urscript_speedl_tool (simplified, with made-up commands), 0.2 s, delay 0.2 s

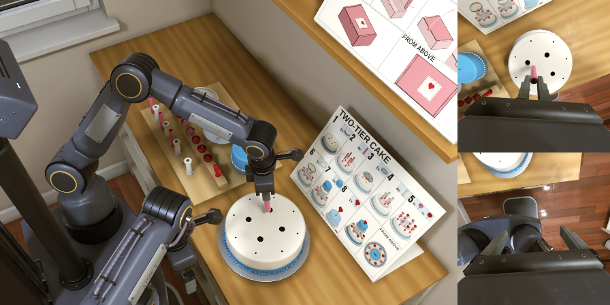R -116 906 416, 0 100 0, 45 0 -89, 110. L 88 1024 672, 12 99 0, 1 0 -100, 14. Base. Camera 1238, -1 78 62, 100 1 0

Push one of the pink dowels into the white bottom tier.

right: speedl(in_tool([-0.005, -0.003, -0.001, 0.00, 0.00, 0.00]), a=5)
right: rq_move(0)
left: speedl(in_tool([-0.004, 0.001, -0.003, 0.00, 0.00, 0.00]), a=5)
left: rq_move(255)
set_base([0.002, -0.005, 0.01])
